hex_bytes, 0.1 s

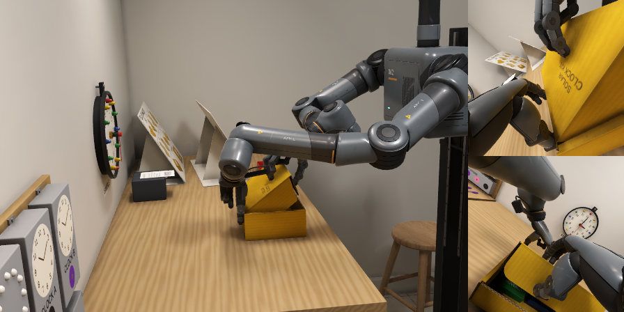R 116 388 1360, -29 96 -4, -95 -29 -7, 52, tips 16 12 124, 27 81 125, 6 81 124, -13 41 63. L -13 468 1331, -1 99 14, 16 14 -98, 78, tips 16 1 124, 28 -94 125, 6 -94 125, -13 -40 67. Base. Camera 1331, -1 23 97, 100 5 0

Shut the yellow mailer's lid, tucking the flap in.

7FE7B786C73A7F28109D58087F480280080080080080080080080080080E7F5801800800800314800800800800800800800800800800800800800800800
